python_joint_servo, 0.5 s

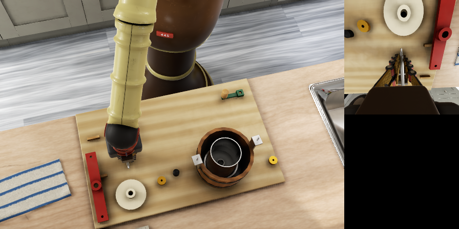R joints 1 43 27 72 -5 44 -22, 671 -31 969, -11 -6 -99, 41 -91 1, 13. Torso joints 413. Base. Camera 1034 135 2141, -41 -4 -91, -18 98 4
arm.servo_j([0.024, 0.749, 0.464, 1.260, -0.086, 0.776, -0.382])
arm.gripper.move(0.013)
torso.move(0.413)
base.move(0.000, 0.000, 0.000)

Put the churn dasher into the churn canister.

arm.servo_j([0.023, 0.732, 0.461, 1.268, -0.084, 0.788, -0.383])
arm.gripper.move(0.000)
